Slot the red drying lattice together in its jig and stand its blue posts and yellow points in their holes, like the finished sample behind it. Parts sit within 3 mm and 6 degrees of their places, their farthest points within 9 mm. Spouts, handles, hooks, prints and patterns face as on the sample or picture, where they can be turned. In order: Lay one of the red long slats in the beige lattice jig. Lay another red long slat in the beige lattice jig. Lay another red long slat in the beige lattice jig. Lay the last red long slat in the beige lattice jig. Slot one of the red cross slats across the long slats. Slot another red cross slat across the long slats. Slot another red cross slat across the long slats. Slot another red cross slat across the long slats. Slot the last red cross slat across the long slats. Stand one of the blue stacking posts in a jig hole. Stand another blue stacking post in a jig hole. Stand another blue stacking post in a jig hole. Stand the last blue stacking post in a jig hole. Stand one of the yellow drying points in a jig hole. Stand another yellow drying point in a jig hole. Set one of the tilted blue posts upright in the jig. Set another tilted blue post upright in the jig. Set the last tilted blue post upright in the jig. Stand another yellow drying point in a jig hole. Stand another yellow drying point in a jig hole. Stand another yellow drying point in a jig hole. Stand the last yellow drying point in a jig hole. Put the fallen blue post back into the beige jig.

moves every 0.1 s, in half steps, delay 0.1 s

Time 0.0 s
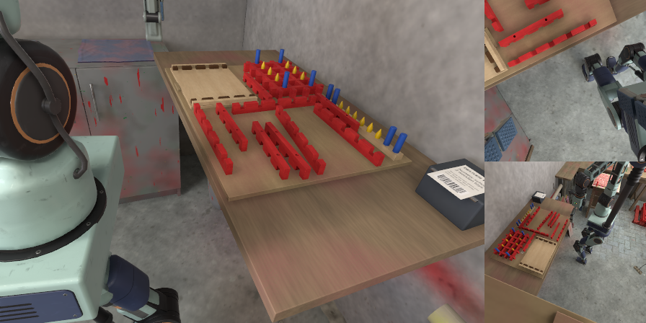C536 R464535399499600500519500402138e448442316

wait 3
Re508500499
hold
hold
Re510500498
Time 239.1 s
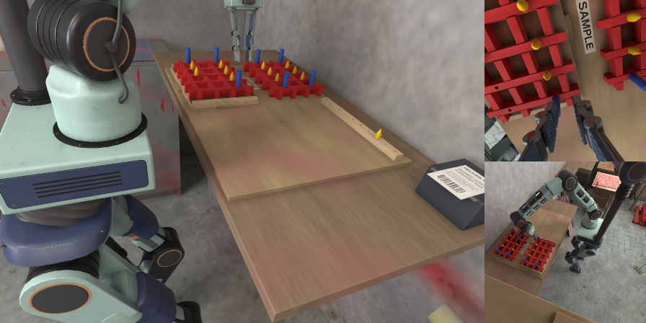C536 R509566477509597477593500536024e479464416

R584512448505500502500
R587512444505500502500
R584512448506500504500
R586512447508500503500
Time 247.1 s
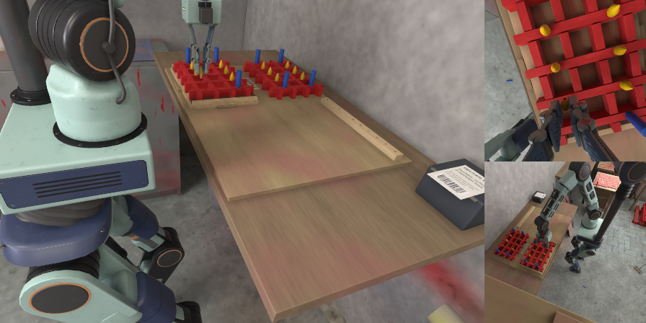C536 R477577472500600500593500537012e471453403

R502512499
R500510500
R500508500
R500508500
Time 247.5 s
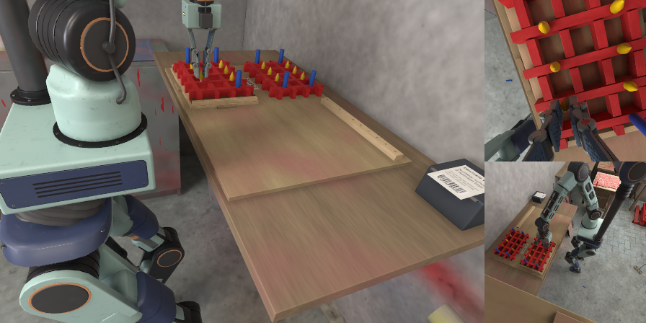C536 R477579472500600500593500537012e471454404

R500510500
R500512500
R500510500
hold
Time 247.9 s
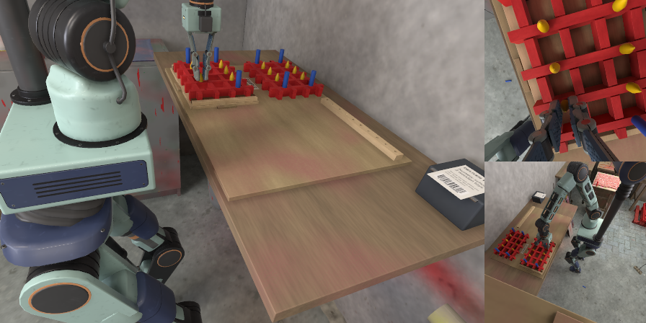C536 R477581472500600500593500537012e472454406

hold
R500504500500500500511
hold
hold
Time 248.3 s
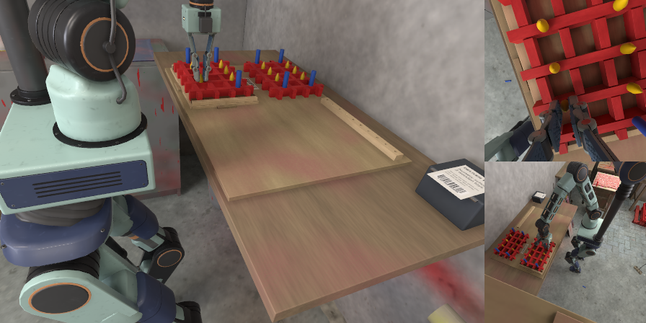C536 R477582472500600500593500537017e472455406

hold
R500492500
R500478500
R500460500
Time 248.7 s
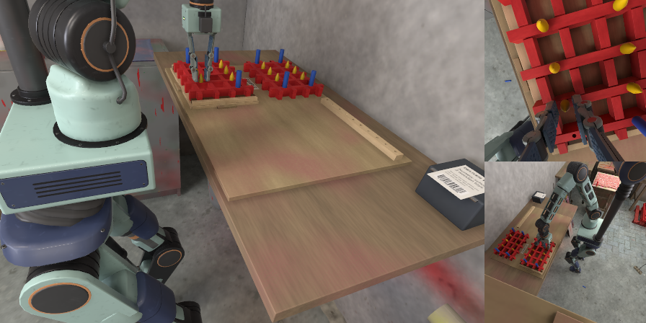C536 R477581472500600500593500537024e472455406

R500442500
R500430500500500500510
R500422500
R500432500
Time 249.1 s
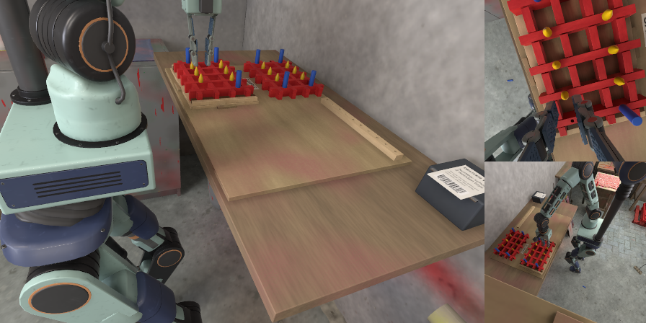C536 R477568472501600500593499537028e469451400

R501450502
R500472500
R500488500
hold
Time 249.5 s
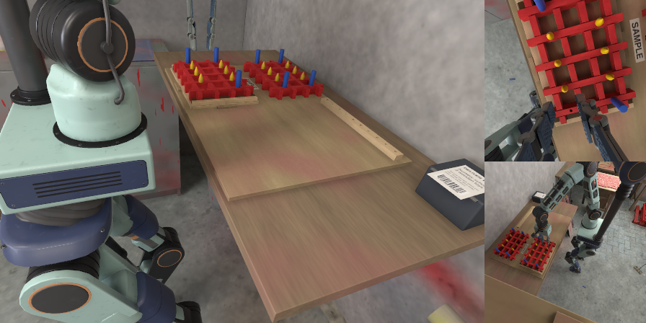C536 R477558472500600500593499537034e466448395

hold
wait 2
B497499500
B488498500
B476496500
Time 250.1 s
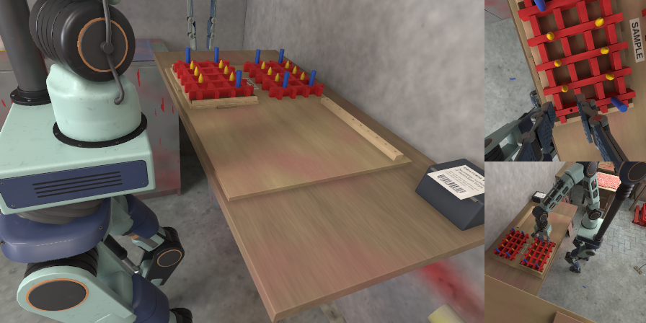C536 R477558472500600500593500537034e465448395

R497498497500500500500 B464495500
B454493500
B446492500
R498500501 B440491500
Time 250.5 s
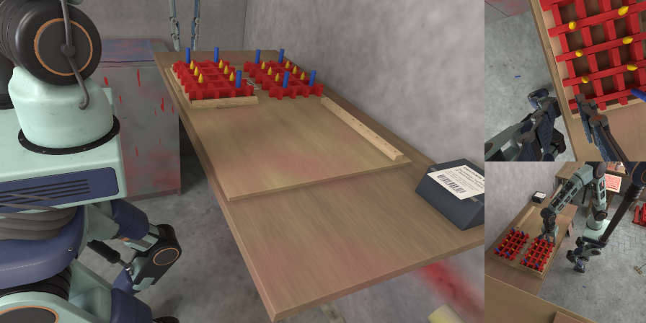C536 R464558465500600500593500537034e453448387

B438490500
B438490500
B440491500
B445492500
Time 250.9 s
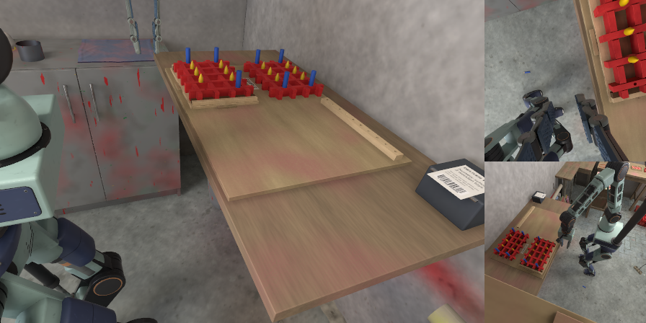C536 R441558451500600500593500537034e430448374

B452493500
B463494500
B474496500
B486498500
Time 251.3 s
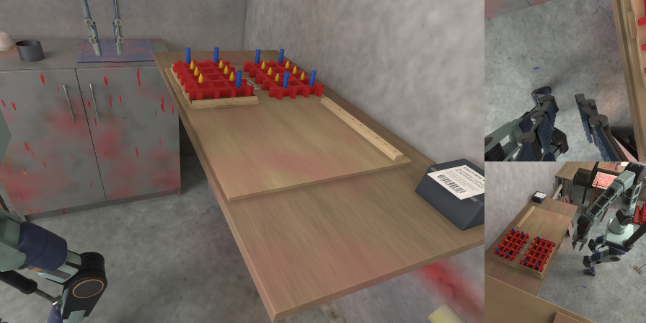C536 R422558440500600500593500537034e411448363

hold
hold
hold
hold
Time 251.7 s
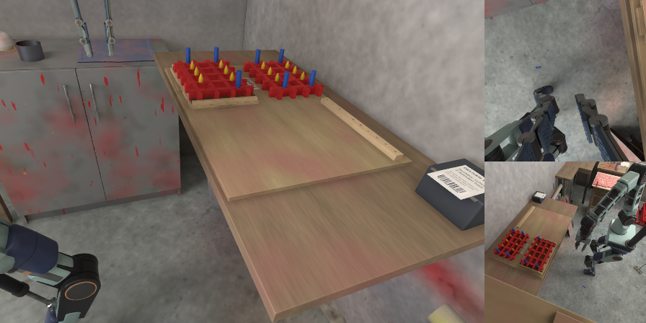C536 R420559439500600500593500537034e408448361

hold
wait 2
R500504500
R500510500e500510500
R500518500e499520498
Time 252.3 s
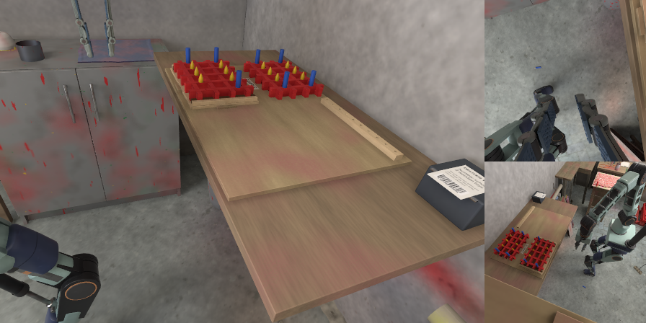C536 R419559439500600500593500537034e408448361

R500524500e499528498
R500530500e500532500
R500538500e500538500
R500546500e501542502
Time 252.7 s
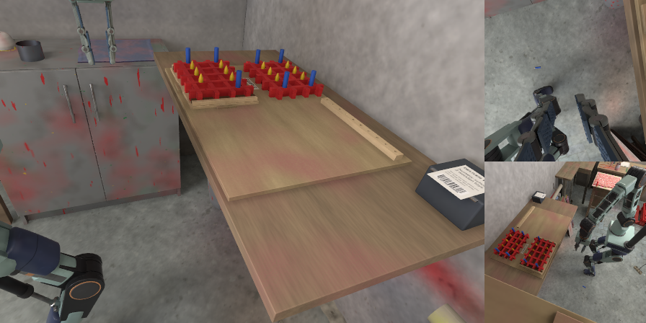C536 R419564439500600500593500537034e408454361

R500552500e502544504
R500550500e502542504
R500544500e501542502
R500538500e499540498
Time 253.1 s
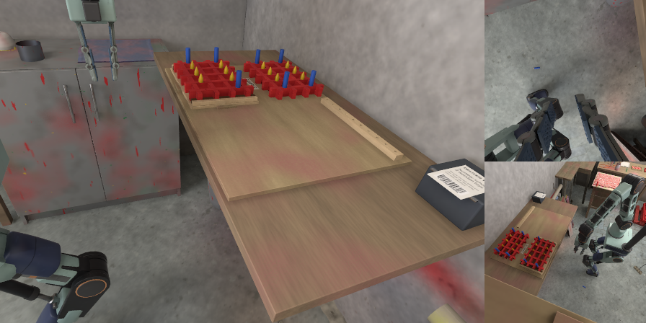C536 R419575439500600500593500537034e408463362

R500538500e499540498
R500542500e500540500
R500538500e500540500
R500540500e500540500
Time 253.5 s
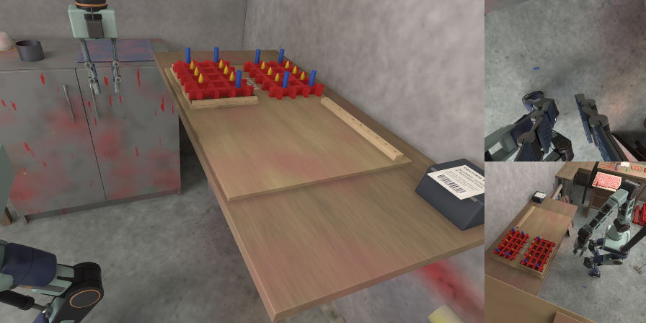C536 R419584439500600500593500537034e408472362

R500538500e499540498
R500542500e500542500
R500544500e500542500
R500544500e500542500
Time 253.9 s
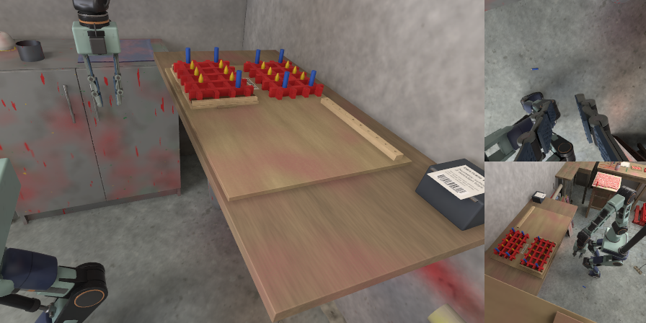C536 R419592439500600500593500537034e408481362

R500540500e500542500
R500542500e500542500
R500540500e500540500
R500540500e500540500
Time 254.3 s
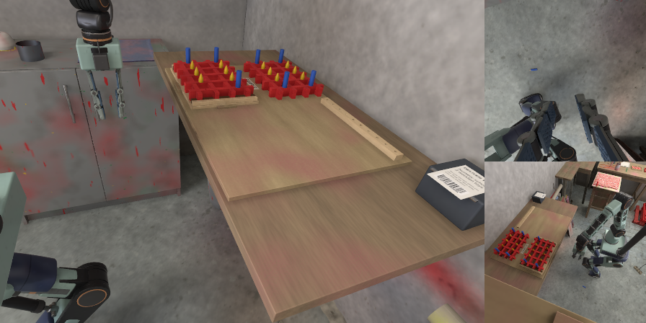C536 R419602439500600500593500537034e409490362

R500538500e499540498
R500542500e500542500
R500540500e500540500
R500538500e500540500
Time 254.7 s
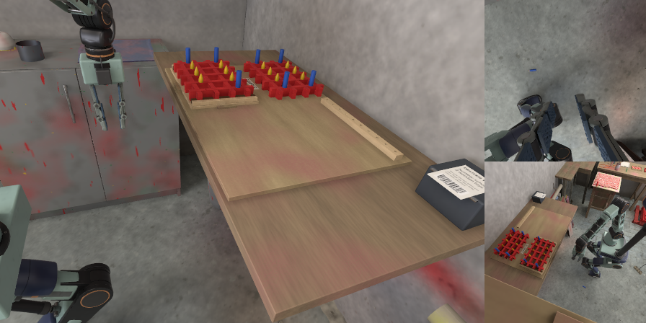C536 R419611439500600500593500537034e409499362

R500540500e500542500
R500540500e500542500
R500542500e500542500
R500542500e500542500
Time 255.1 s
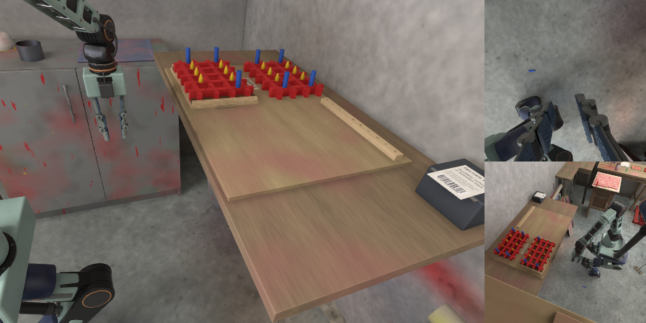C536 R419619439500600500593500537034e409508362

R500542500e500540500
R500540500e500540500
R500540500e500540500
R500538500e499540498
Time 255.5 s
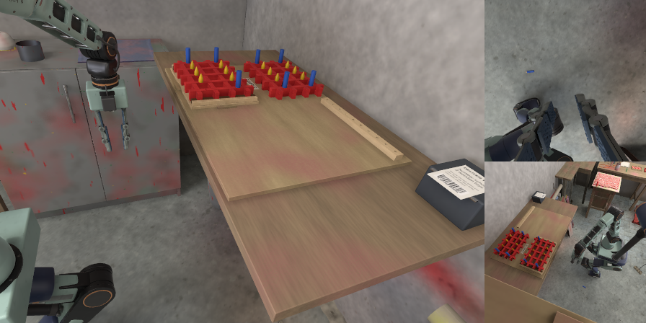C536 R419629439500600500593500537034e409517362

R500542500e500542500
R500542500e500542500
R500540500e500542500
R500534500e497540497
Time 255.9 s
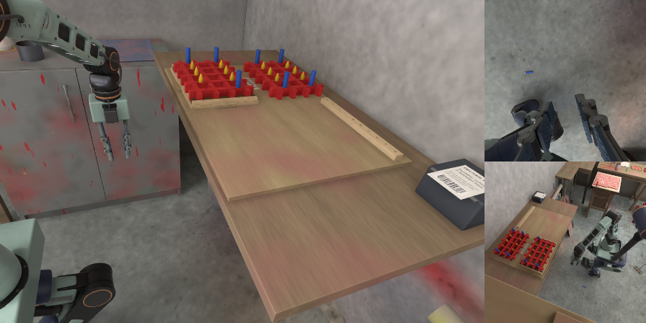C536 R419638439500600500593500537034e409526362

R500528500e496538495
R500520500e498526496
R500512500e500514500
R500506500
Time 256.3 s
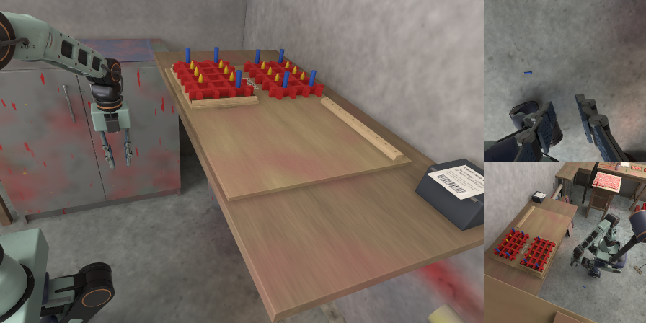C536 R419644439500600500593500537034e408534361

hold
hold
R494518501501496502500
R485538500502490504500
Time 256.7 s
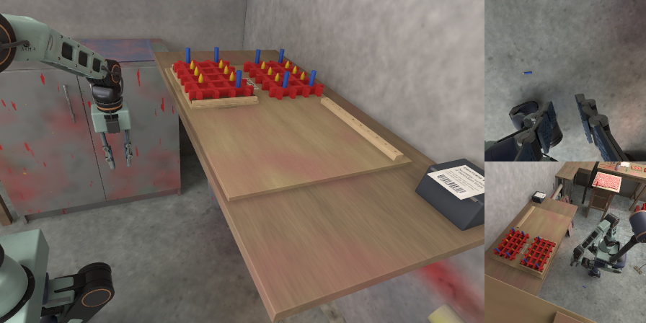C536 R419644439500600500593500537034e408534361

R477560501502486504500
R472572501502482505500
R465586500503478507500
R465592500505476507500
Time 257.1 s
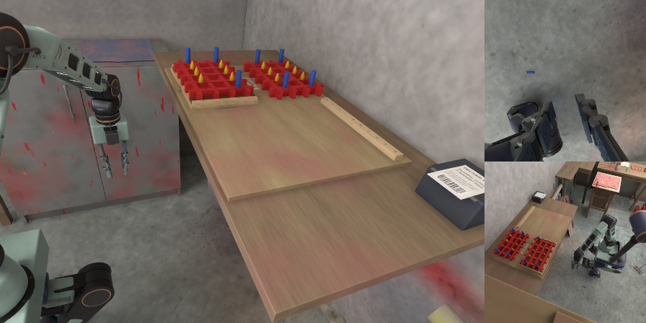C536 R415656439497600501589502546034e411537366

R463592501505476507500
R462592499505476507500
R464592498505476507500
R464594498503476507500
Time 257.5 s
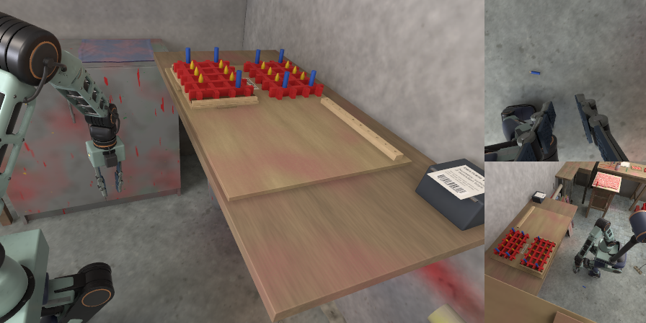C536 R407676439492600503579505561034e417543375

R463592496503476507500
R465590496505476507500
R467590495505478507500
R464592494505476507500
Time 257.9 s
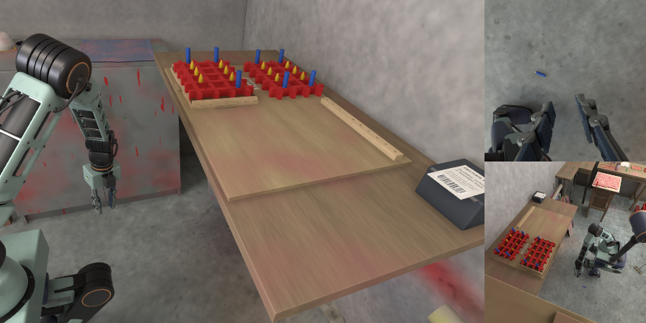C536 R399696438486599503566507575034e423554388

R464592494505476507500
R466590491503476507500
R467590490503478507500
R467592488505478507500
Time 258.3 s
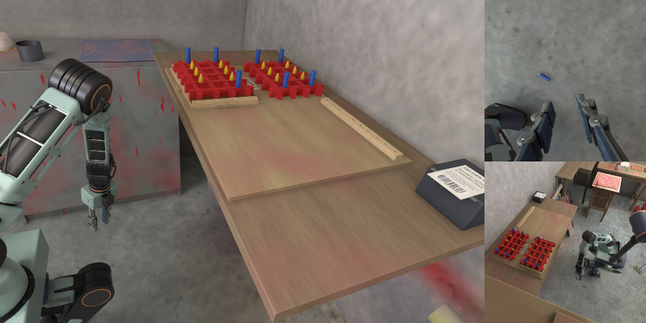C536 R391717436480598503551508586034e426570400

R466592487505476507500
R466590487505476507500
R466592487505476507500
R468592486505478507500
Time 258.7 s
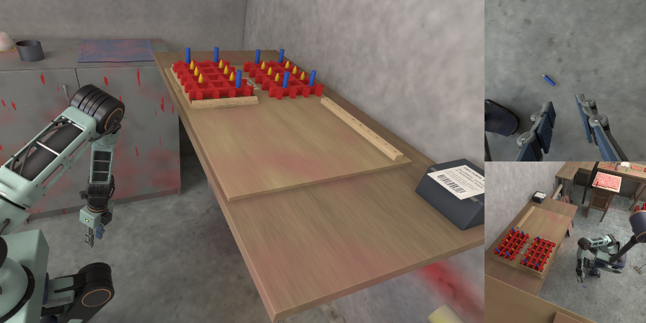C536 R384737434474597501534508594034e426588410

R469592483503478507500
R469590483503476507500
R468592481505476507500
R467592480505476507500
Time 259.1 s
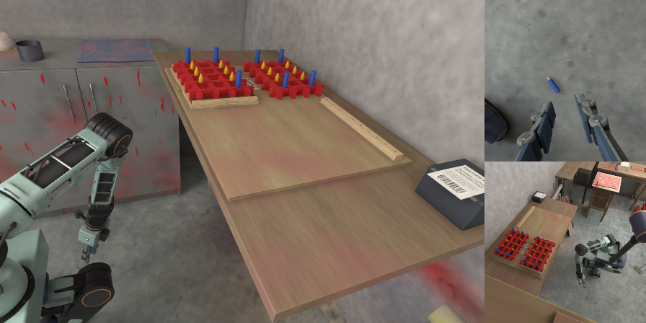C536 R377757430469595499517507598034e427609415

R469590479505476507500
R469590479505478507500
R469592479505478507500
R469590479505478507500
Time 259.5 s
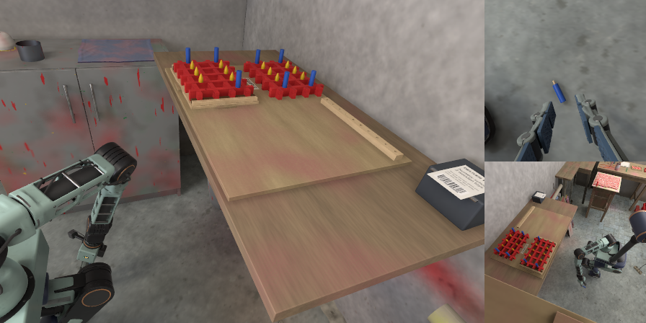C536 R369777426464593495498504600034e427632414

R471584480505478507500
R475572483504482505500
R481554486503486503500
R487536490501490502500
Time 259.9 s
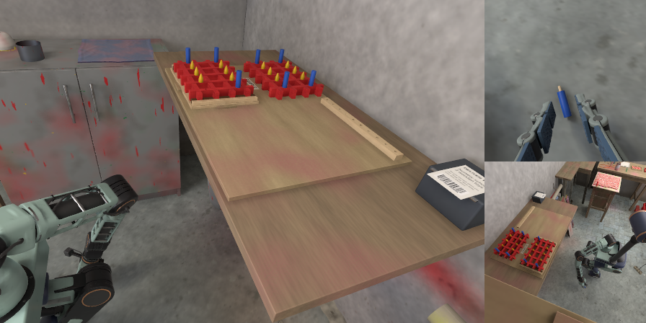C536 R363795422461592492482501598034e427654407

R494518496501496502500
hold
hold
hold
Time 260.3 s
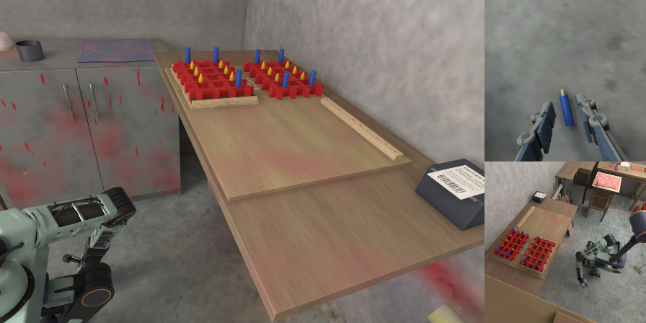C536 R361800420460591491478500597034e426660404

hold
hold
R506514499
R512528497500502500500
R509532496
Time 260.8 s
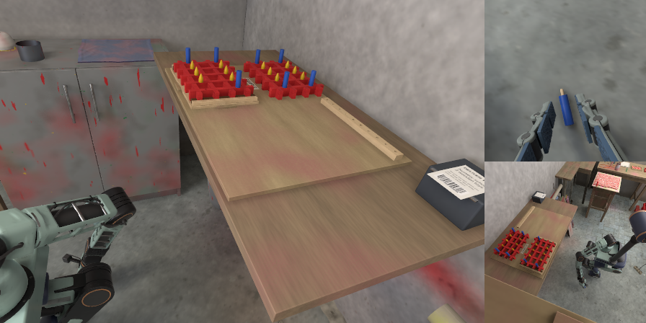C536 R362801420460591491478500597034e426661404

R504530498
R500526500e481518497
R500520500e475506509
R501512502e481500511
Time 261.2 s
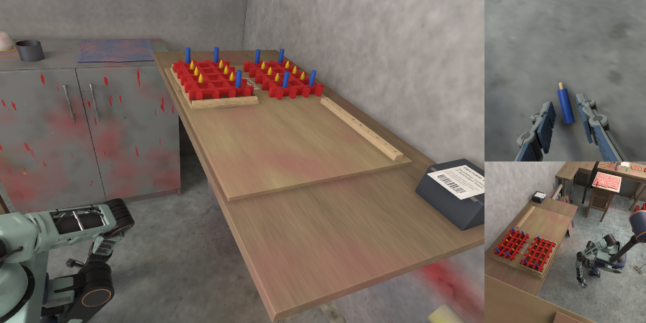C536 R363808420460591491479500598034e425667400

R500506500
hold
R500502500
R500500500502500499466
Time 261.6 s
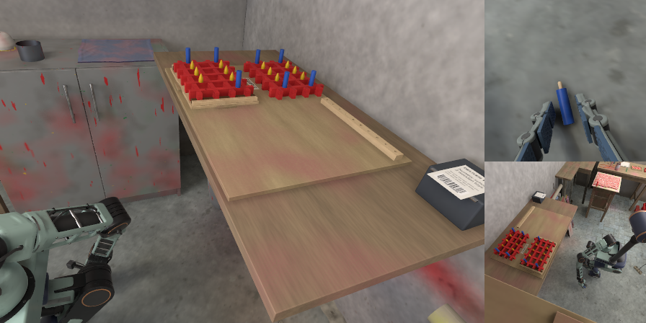C536 R363810420460591491479500598034e422667401

R500500500
R500500500500500500500
hold
hold
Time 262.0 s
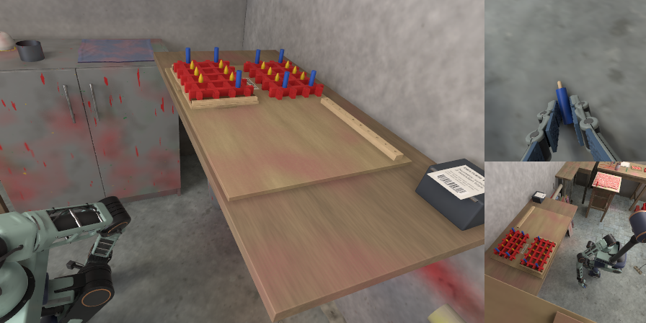C536 R363810420460591492479499598015e422667401

hold
R500498500
R501488502
R503472503
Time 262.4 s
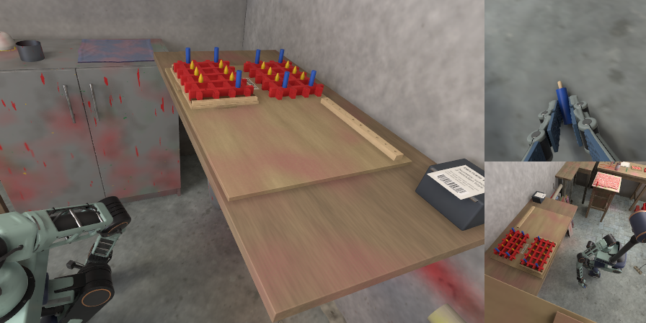C536 R363809420460591492479500598015e422667402

R506452504
R509436505
R512416508
R514404507
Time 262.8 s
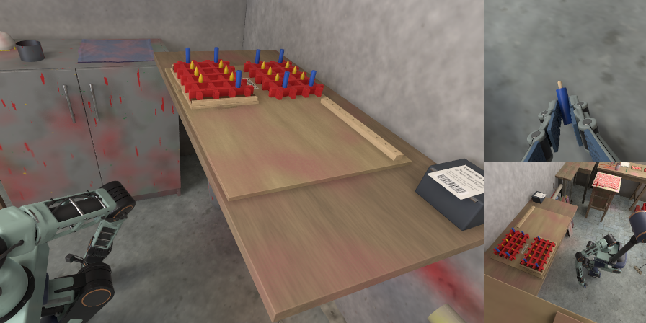C536 R365798421460591492479499598015e425657407

R515396509
R512398508
R515396509
R515396509
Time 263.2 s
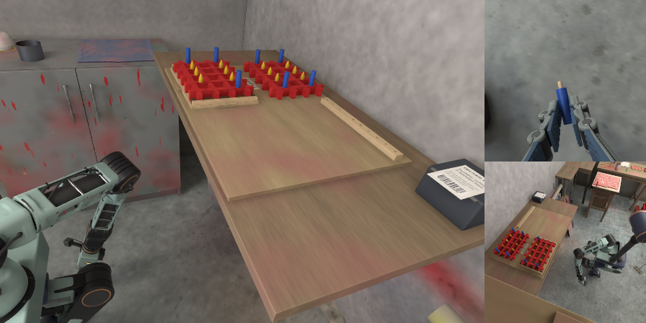C536 R368775423461592492479499598015e429635412

R512398508
R512396508
R513398510498500496500
R514400511501498493500
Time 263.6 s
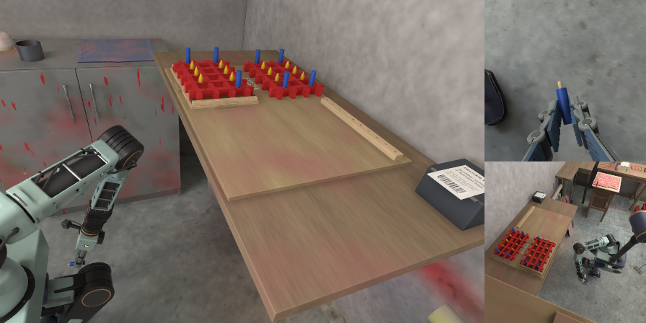C536 R371753424461592492479499598015e434613411

R510418507502498490500
R507438506504498489500
R504468505501498493500
hold
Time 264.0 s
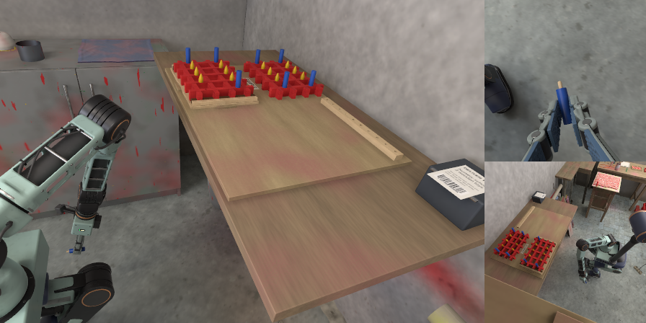C536 R373736426468595494478498597015e429592410

R500500500
hold
hold
R500498500
R500490500e495488502
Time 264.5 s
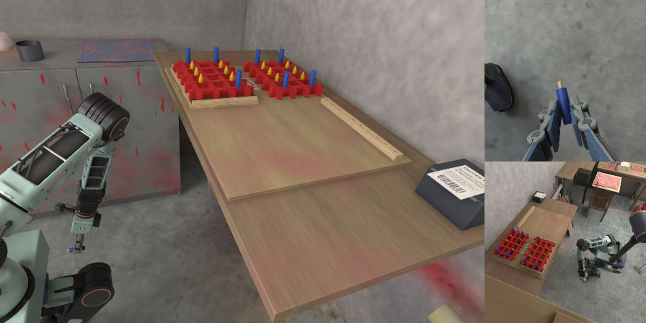C536 R373736426468595494477499597015e428591410

R500482500e495478502
R501476502e496474502
R500470500e500468500
R500460500e500460500
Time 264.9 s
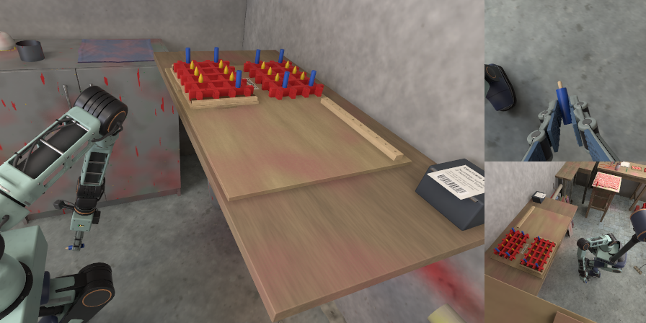C536 R373732426468595494477499597015e427587410

R500456500e502456499
R500450500e501452497
R500450500e501452497
R500452500e501454497
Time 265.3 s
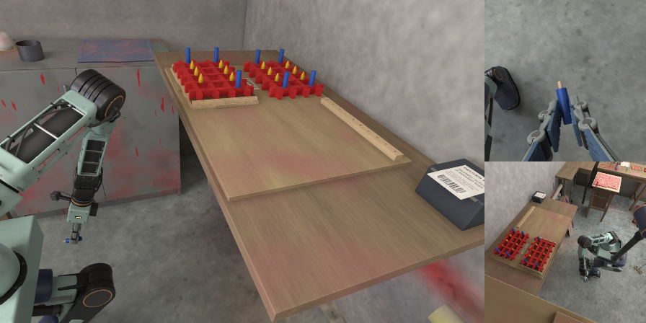C536 R373721426468595494477499597015e427577410

R500462500e500462500
R500464500e500464500
R500464500e500464500
R500464500e500464500
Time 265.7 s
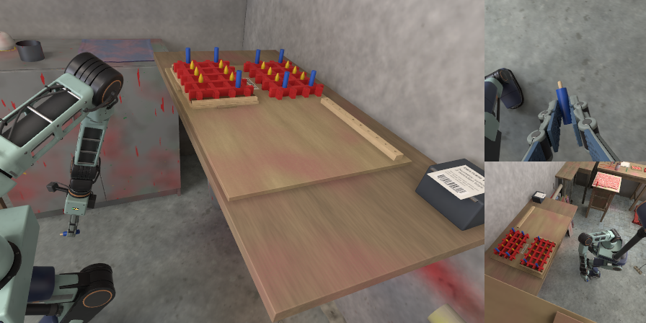C536 R373712426468595494477499597015e427568409

R500464500e501464502
R500462500e501462502
R500458500e500458500
R500458500e500458500
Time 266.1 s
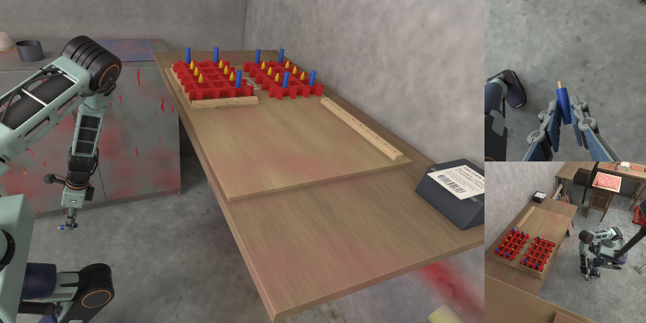C536 R373704426468595494477499597015e427559409

R500458500e502458499
R500458500e500458500
R500460500e500460500
R500462500e500462500
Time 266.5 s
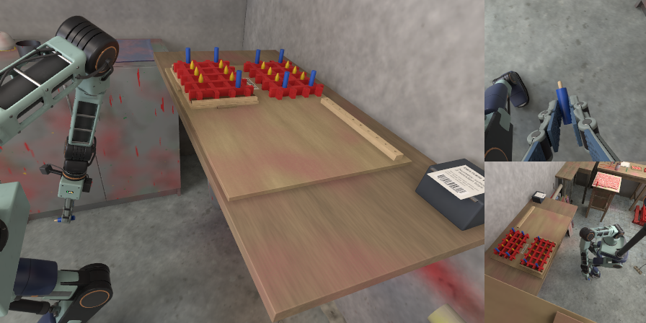C536 R373694426468595494477499597015e427550409

R500462500e500464500
R500462500e500462500
R500462500e500462500
R500462500e500462500
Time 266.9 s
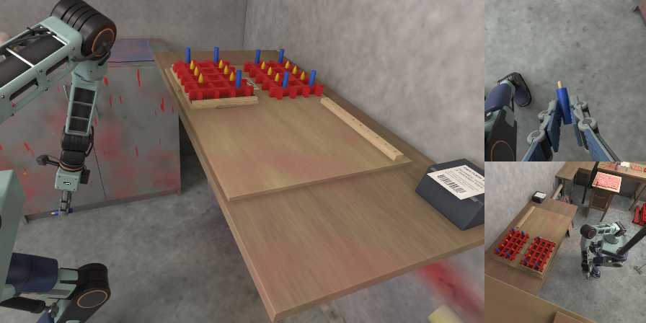C536 R373686426468595494477499597015e427542409

R500462500e500464500
R500462500e500462500
R500464500e501464502
R500458500e500458500
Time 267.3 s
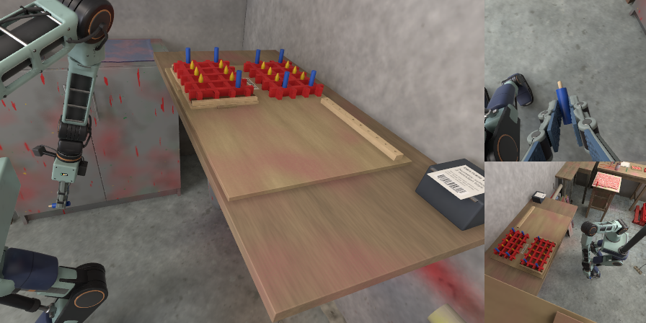C536 R373678426468595494477499597015e427533409

R500456500e500458500
R500458500e500458500
R500460500e500460500
R500462500e500462500
